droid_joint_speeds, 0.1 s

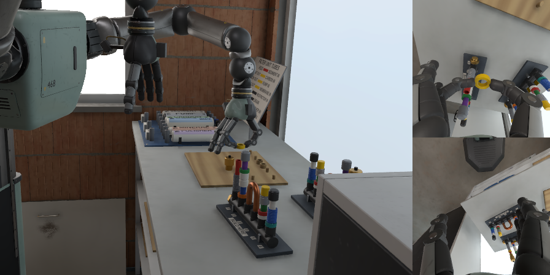R joints 141 25 -103 127 -68 42 105, 361 -66 360, 0 0 -100, 0 100 0, 126, tips 0 -75 145, 23 74 147, 0 74 147, -23 74 147. L joints 109 48 -112 99 -72 14 -3, 555 261 174, 5 -14 -99, 81 58 -4, 23, tips 0 23 128, 23 -82 143, 0 -17 131, -23 -83 143. Torso joints 802. Base. Camera 711 -1074 573, -18 95 -27, 98 20 4

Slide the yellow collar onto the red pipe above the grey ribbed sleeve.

[0.00, 0.00, 0.00, 0.00, 0.00, 0.00, 0.01, 0.00, 0.000, 0.000, 0.000, 0.000, 0.000, 0.000, 0.000, 0.000, 0.000, 0.000, 0.000, 0.000, -0.02, -0.35, 0.14, -0.08, -0.03, 0.11, 0.00, 0.94, 0.000, 0.000, 0.000, 0.000, 0.000, 0.000, 0.000, 0.000, 0.000, 0.000, 0.000, 0.000, -0.001, 0.000, 0.000, 0.00]
